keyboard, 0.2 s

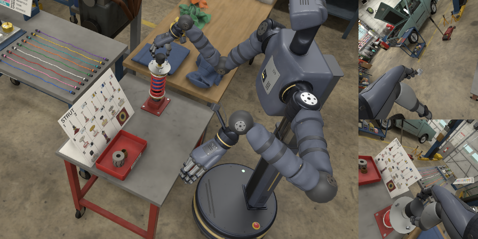R 38 1153 1401, 0 100 0, -100 0 -9, 38, tips 15 20 124, 25 74 125, 6 72 125, -11 43 56, -22 42 51. L 172 960 626, 0 100 0, 87 0 50, 96, tips 15 12 123, 21 -106 124, 4 -106 125, -13 -107 122, -28 -104 102. Base. Camera 1512, 9 76 65, 99 -11 0

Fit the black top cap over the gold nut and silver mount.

R> d2 f15 w1 k1 x15
